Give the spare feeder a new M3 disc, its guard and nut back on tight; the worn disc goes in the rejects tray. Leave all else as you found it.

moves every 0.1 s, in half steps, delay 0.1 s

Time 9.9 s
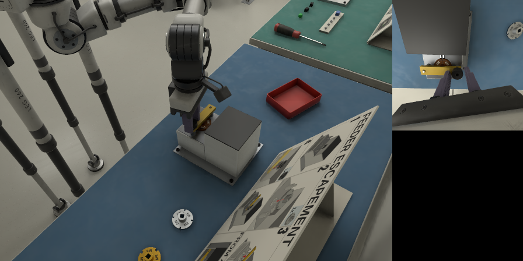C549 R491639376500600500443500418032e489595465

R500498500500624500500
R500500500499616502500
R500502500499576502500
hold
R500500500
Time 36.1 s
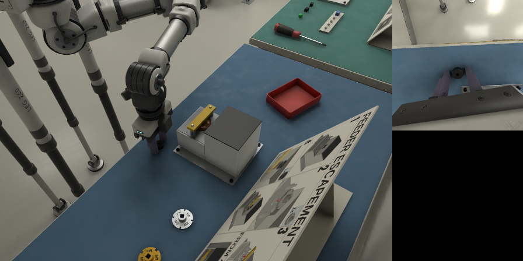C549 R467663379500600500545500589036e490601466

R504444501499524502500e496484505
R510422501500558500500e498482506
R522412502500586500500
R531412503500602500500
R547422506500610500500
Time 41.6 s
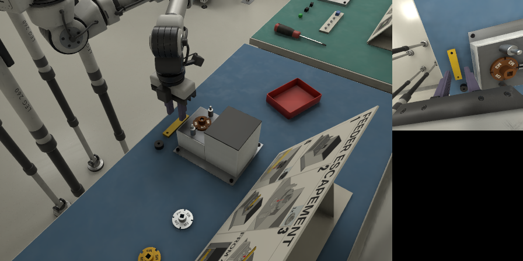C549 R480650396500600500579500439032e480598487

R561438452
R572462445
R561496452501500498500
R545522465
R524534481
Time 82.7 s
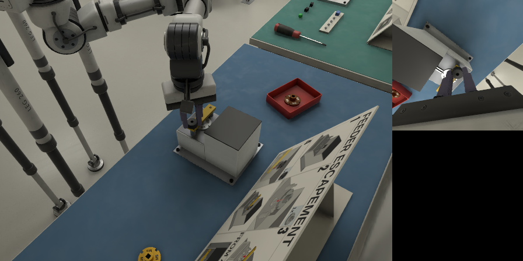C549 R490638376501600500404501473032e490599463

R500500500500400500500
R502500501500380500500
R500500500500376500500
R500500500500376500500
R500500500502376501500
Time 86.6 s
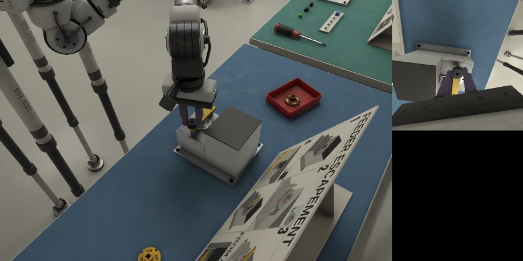C549 R491639376500600500404500528023e482572465

R498500499500596500500
R498500499500620500500
R498500499499626502500
R497500500499628502500
R497500500499628502500
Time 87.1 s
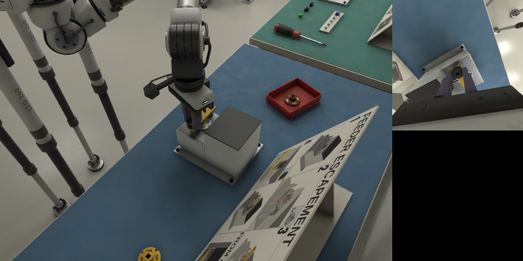C549 R491639376500600500451500587023e485580465

R496500499499628502500e514546499
R496500499499628502500
R496500502497628503500
R496500502497626503500
R496500502499626502500
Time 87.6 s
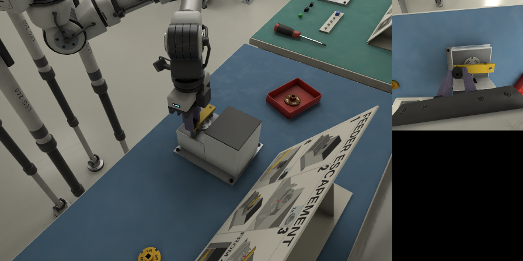C549 R491639375501600500557499582023e488589465

R496500502500628503500
R496500502500628503500
R497500503500628503500e500502503
R497500503500626503500
R499500502500626503500
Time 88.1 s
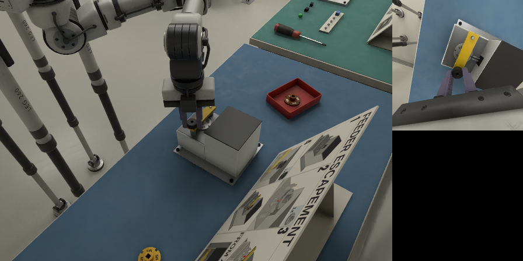C549 R490639375501600500597499474023e490594464

R499500502500628503500e499496502
R500500503500628503500
R500500503500626503500
R502500501500624503500e500498500
R502500501500624503500e498488499
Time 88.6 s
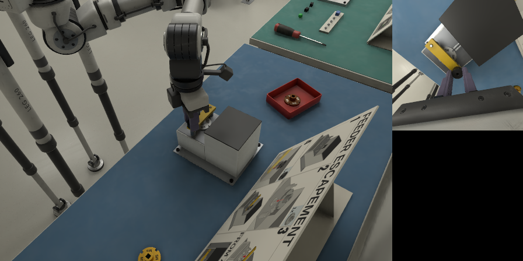C549 R490639376501600500530499404023e490596465

R500500500500626500500
R500500500500626500500e503510497
R500500500499626502500e498490499
R501500498499626502500
R501500498499618502500
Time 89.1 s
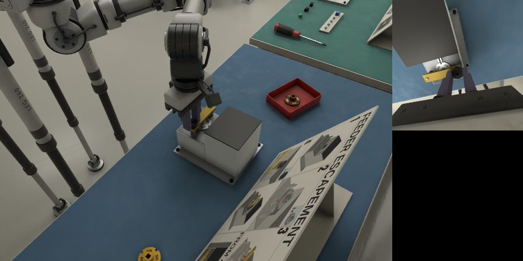C549 R490639376500600501420500439023e490595464

R500500497499576502500
R500500497499532502500
hold
hold
R500500497499496502514
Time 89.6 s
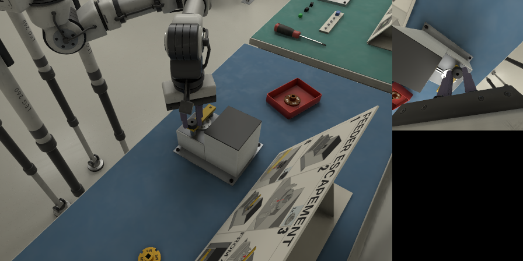C549 R490639376500600501402501481023e490597464

R500500497499492502509
R500500497499484502500
R498500499499470502500
R500500500500434500500
R500500500500400500500
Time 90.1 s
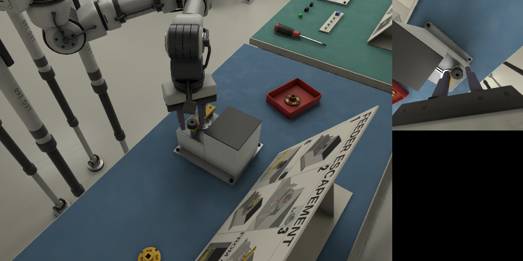C549 R490639376500600500405500470037e490597464

R500500500500380500500
R500500500500378500500e491464508
R500500500501378498500
R499500502503376500500
R499500502500376500500
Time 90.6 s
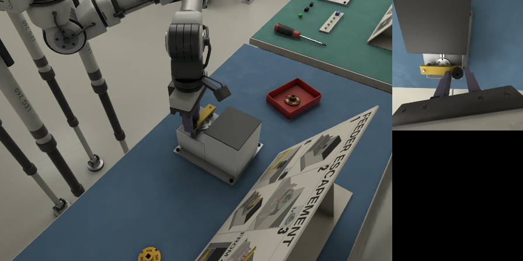C549 R490639376500600500472500404032e488589465

R500500500500376500500
R500498500500376500500
R500498500502376501500
R502500501501378498500e497490500
R502500501501378498500
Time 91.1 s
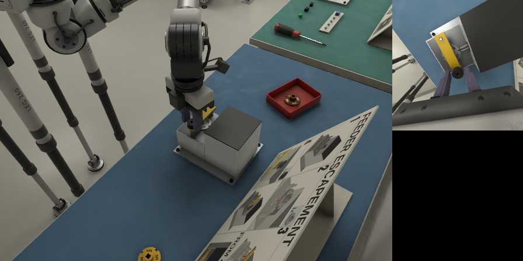C549 R490639376500600500580500440032e485579466

R500500500500378500500e502506501
R500500500500376500500e500502500
R500500500500376500500e497494500
R500500500503376500500e501500498
R500500500503376500500
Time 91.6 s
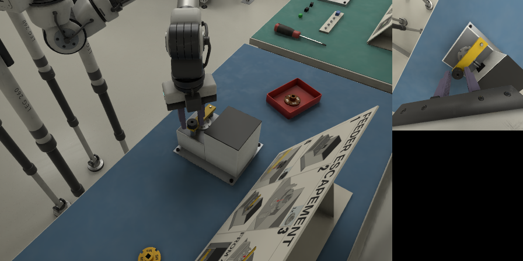C549 R490639376500600500594500533032e485579466

R501502498501378498500e503506500
R500500500501378498500e499500502
R498500499500376500500e502508501
R500500500501376498500e500500500
R500500500501376498500e500498500
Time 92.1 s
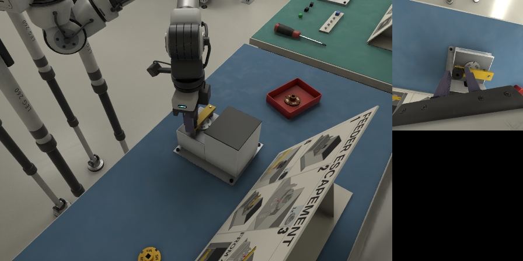C549 R490639376500600500514500599032e485579465

R500500500503378500500e502502501
R500500500502376501500
R500500500500376500500e490474499
R502498501501384498500
R499500502500426500500
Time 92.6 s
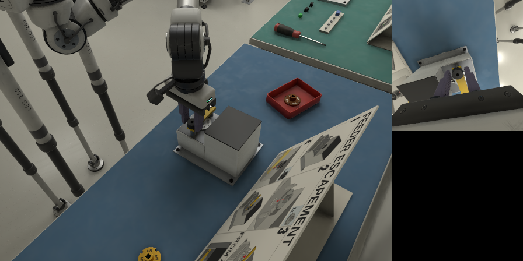C549 R490639376500600500418500557032e484577465

R500500500500470500500
hold
hold
R500500500500502500481
hold
hold
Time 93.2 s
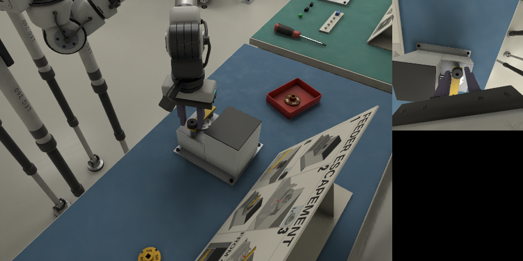C549 R490639376500600500404500528032e483573465

hold
R500500500500508500500
R498500499500548500500
R498500499500594500500
R498500499500622500500e517546501
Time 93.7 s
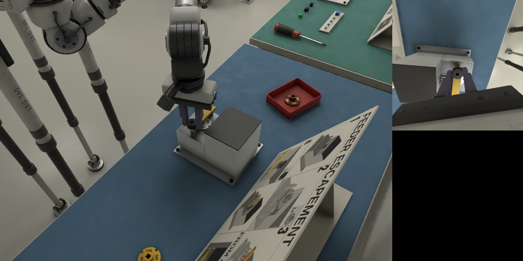C549 R491639376500600500412500548023e484576465

R497500500499628502500
R497500500499628502500
R497500500499626502500
R497500500499626502500
R497500500499628502500
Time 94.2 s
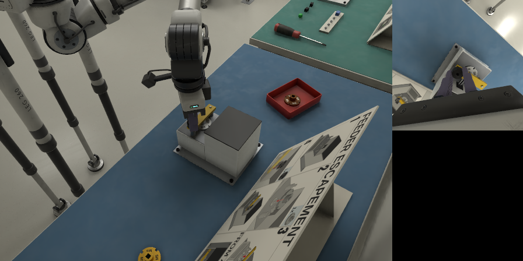C549 R491639376501600500493500600023e487585465

R497500500499628502500e511544496
R497500500499628502500
R497500500499628502500
R497500500497628503500
R497500500499626504500e503514500
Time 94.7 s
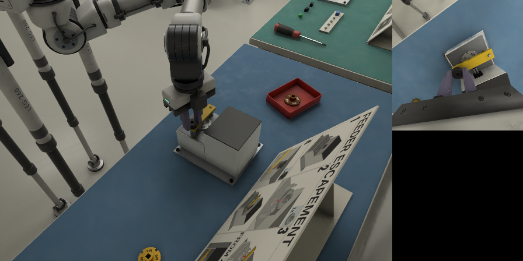C549 R491639375501600500587499550023e489594465

R497500500500626503500e500498500
R499500502499626502500
R499500502499626502500
R499500502500626503500e499494502
R499500502500628503500
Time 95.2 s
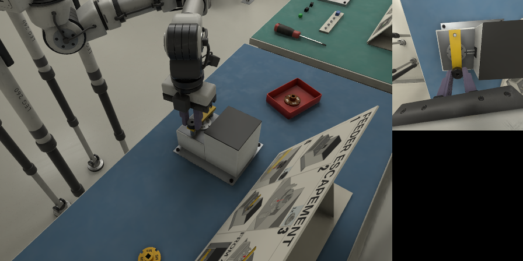C549 R490639376501600500583499444023e490597464

R500500500500626503500
R500500500500626503500e499492502
R500500500500626503500
R500500500500626500500e501502496
R500500500499626502500e501506498
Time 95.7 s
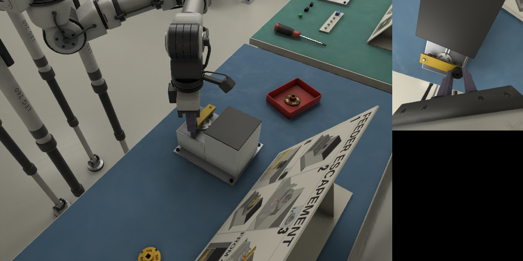C549 R490639376500600500475500403023e490596464

R500500500499626502500e497488503
R500500500499626502500
R498500499499618502500
R498500499499578502500
R498500499499532502500
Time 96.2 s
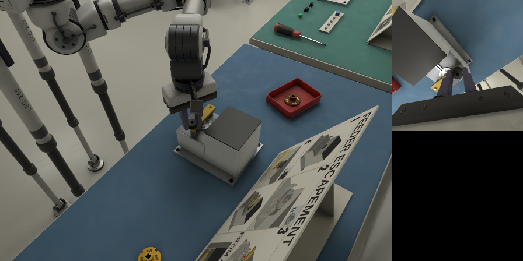C549 R490639376500600501405501468023e490596464

hold
hold
R498500499499498502514
R498500499499494502509
R498500499499484502500
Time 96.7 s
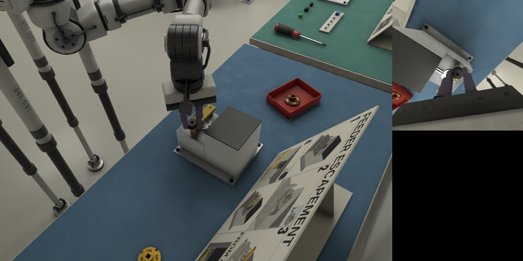C549 R490639376501600501402501481024e490597464

R500500500499470502500
R500500500500440500500
R500500500500408500500
R500500500500392500500
R502500501500388500500
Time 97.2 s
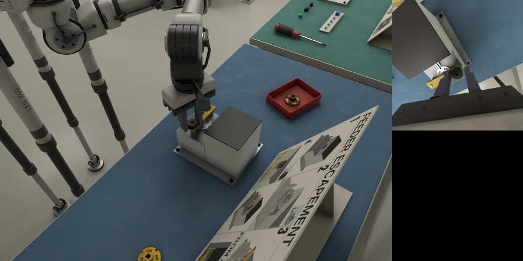C549 R490639376500600500424500435032e490595464

R500500500501388498500
R500500500503388500500
R500500500500390500500
R500500500500388500500
R500500500500388500500
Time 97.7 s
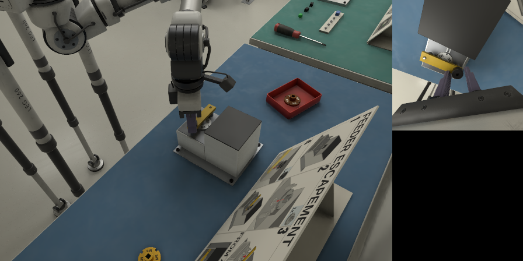C549 R490639376500600500522500402032e487586465

R500500500500388500500
R500500500500388500500e487460500
R500500503503388500500e490466499
R502498501501390498500e497492500
R500500500500390500500
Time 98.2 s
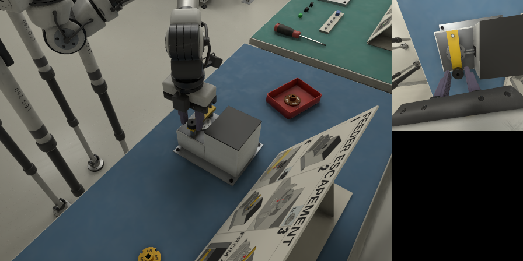C549 R490639376500600500590500456032e485579465

R500500500500388500500e503510500
R500498500501394498500e503506500
R500500500500432500500
R500500500500474500500
R500500500500496500500
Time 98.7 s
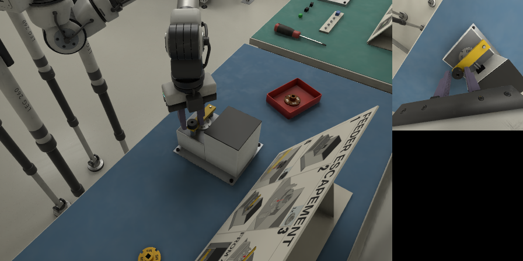C549 R490639376500600500594500533032e485580466

hold
R500500500500500500481
R500500500
hold
hold
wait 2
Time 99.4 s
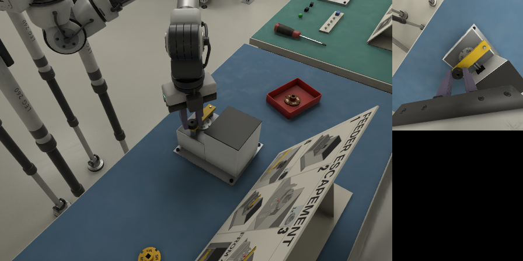C549 R490639376500600500594500533024e485579466

R500500500500508500500
R500500500500544500500
R498500499500582500500
R498500499499604502500
R498500499499608502500
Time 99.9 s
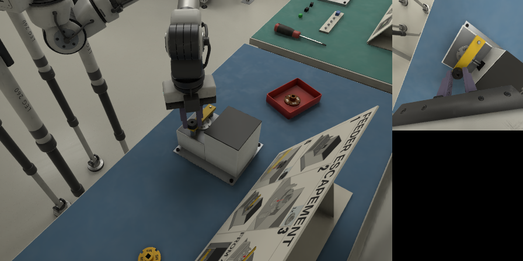C549 R490639376500600500600500496024e487584466

R498500499499610502500
R498502499499610502500
R498502499499610502500
R498502499499608502500
R496502499497608503500
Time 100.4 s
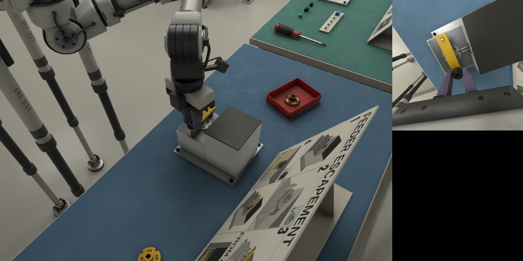C549 R491639376501600500561500421024e488590465

R496502499497610503500
R496502499499610502500
R497502500499610502500
R497502500499606502500e499496502
R497502500500602503500
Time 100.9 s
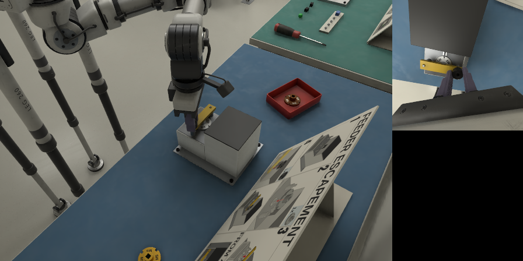C549 R491639376501600500470500405024e490596464

R498502499500596500500
R498500499500590500500
R498500499499580502500
R498500499499568502500
R500500497499542502500
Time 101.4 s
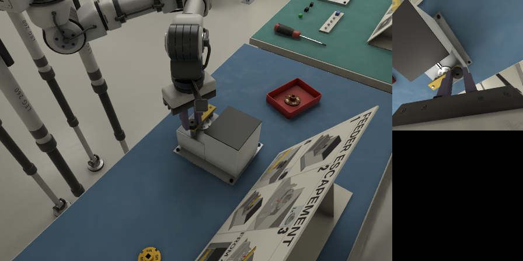C549 R490639376500600501408500460024e490598464

hold
hold
hold
R498500499498498499514
R498500499498494499509
R498500499500486500500
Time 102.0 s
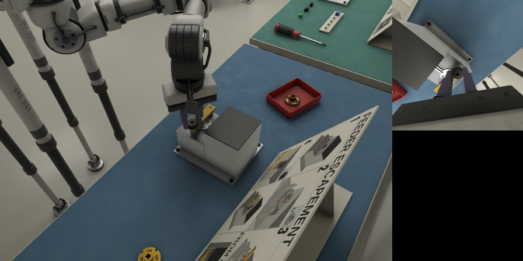C549 R490639376500600500404500471023e490598464

R498500499500470500500
R500500500500432500500
R500500500500398500500
R500500500500380500500
R500500500500384500500
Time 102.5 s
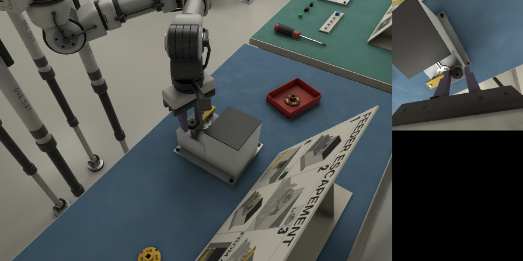C549 R490639376500600500425500433032e490596464

R502500501500424500500
R500500500500468500500
R500500500
hold
R500500500500502500481
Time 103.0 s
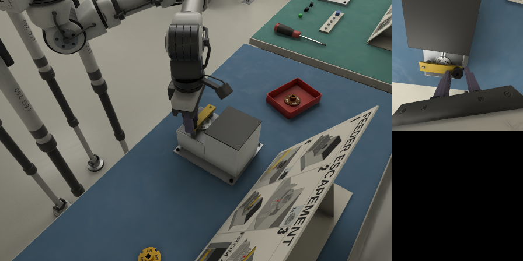C549 R490639376500600500472500404032e489592465

hold
hold
hold
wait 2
R500500500500504500500
R500500500500528500500
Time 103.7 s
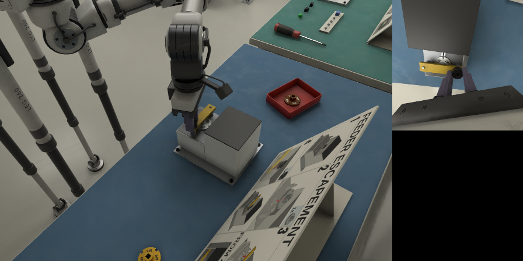C549 R490639376500600500472500404023e489592465

R500500500500554500500
R500500500500570500500
R500500500500574500500
R500500500500574500500
R498500499500574500500
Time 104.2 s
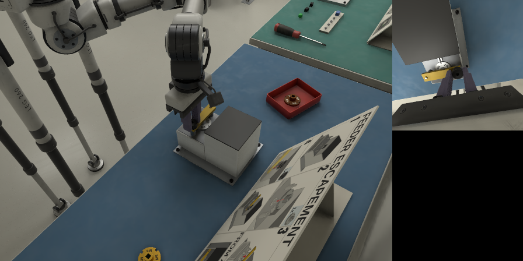C549 R490639376500600500430500428024e490596464

R498500499499572502500
R498500499499570502500
R500500497499546502500
R498500499500520500500
R498500499
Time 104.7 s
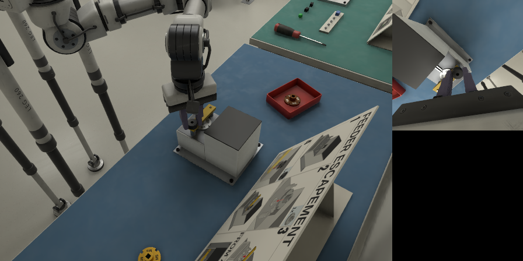C549 R491639376500600501404500471024e490598464

hold
R498500499500500500533
hold
hold
hold
hold
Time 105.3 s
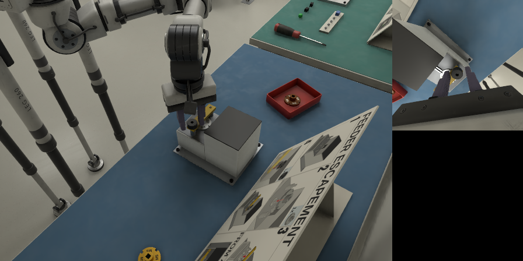C549 R490639376500600501404500472051e490598463

hold
R500498500
R500484500
R499468502
R490448509
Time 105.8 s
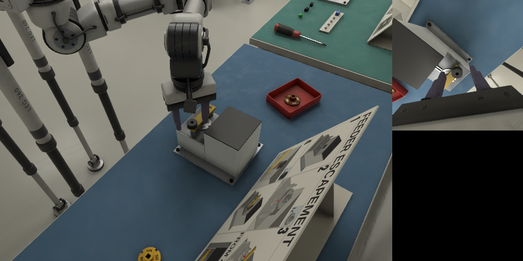C549 R490636376500600501404500471057e490597463

R477436518e486446517
R461432528e476428532
R449432536e475440536
R445440538e477458533
R451450534
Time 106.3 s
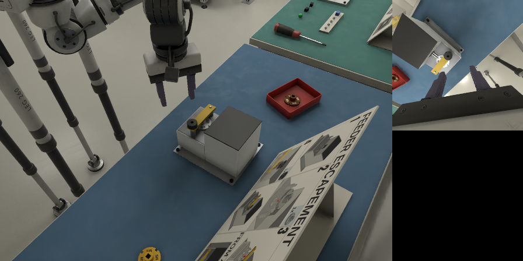C549 R480620383501600500404501471057e485583470

R461464528
R473476519499500502500
R487488510
hold
hold
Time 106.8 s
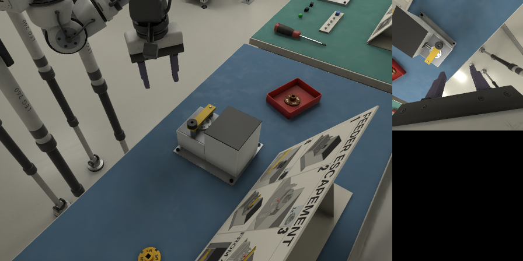C549 R474614387500600500404500472057e483581473

hold
hold
hold
hold
hold
